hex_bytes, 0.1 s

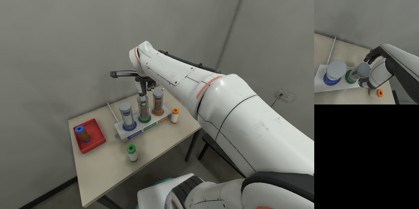R -77 401 507, 0 100 0, -14 0 99, 74, tips 21 19 177, 34 114 178, 9 115 178, -14 57 94, -30 55 85. Camera 609, 0 67 75, 100 0 0

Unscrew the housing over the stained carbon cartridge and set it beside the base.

8057FA8037F980C975736800800800800800800800800800800800800800800800
